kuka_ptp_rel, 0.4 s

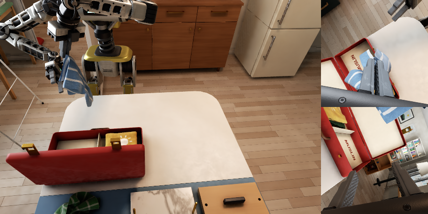R joints 21 67 -75 135 -55 -50 26, 393 -160 200, 92 35 -15, 22 -16 96, 59. L joints 106 11 -79 65 110 -92 -69, 496 -28 435, 0 -35 -94, -79 58 -21, 4. Torso joints 474. Base. Camera 1200 312 841, -73 2 -68, 0 100 3

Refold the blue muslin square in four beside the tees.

R: PTP_REL {A1 -5.17, A2 -11.84, A3 -2.30, A4 -10.04, A5 -24.29, A6 -7.68, A7 4.72}
L: PTP_REL {A1 -0.22, A2 0.31, A3 1.95, A4 1.03, A5 1.42, A6 -3.24, A7 -6.81}
L: GRIP(3.7)
